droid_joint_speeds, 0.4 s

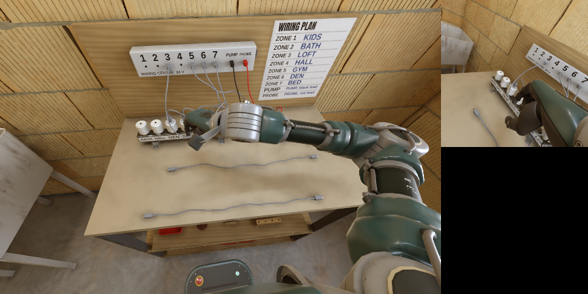R joints 69 48 -72 131 42 -60 60, 475 21 187, 16 30 -94, 84 47 29, 17, tips 15 24 124, 15 69 126, 7 44 74, -10 40 66, -21 39 59. Torso joints 745. Base. Head -9 52. Camera 127 -15 579, 60 -9 -79, -15 -99 0

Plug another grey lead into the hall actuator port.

[-0.40, -0.40, -0.05, -0.21, -0.50, -0.13, 0.73, 0.82, 0.000, 0.000, 0.000, 0.000, 0.000, 0.000, 0.000, 0.000, 0.000, 0.000, 0.000, 0.000, 0.000, 0.000, 0.000, 0.007, 0.000, 0.000, 0.000, 0.00, 0.00]
